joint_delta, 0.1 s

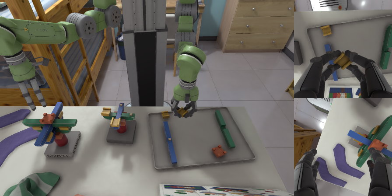R joints 35 -6 87 33 118 150 60, 448 -455 226, 0 0 -100, 92 39 0, 126, tips 18 -74 147, 18 74 147, -18 74 147, -18 -74 147. L joints -10 -5 50 68 120 148 32, 501 124 121, 0 0 -100, 13 99 0, 8, tips 19 11 146, 18 -13 146, -18 -13 146, -18 13 146. Torso joints 723. Base. Camera 1000 -44 688, -73 3 -69, 6 100 -3

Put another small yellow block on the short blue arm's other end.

Ri500500500m500500500 L436508516500446564600492t499489495i500517492m500517492r500484493 B500500500
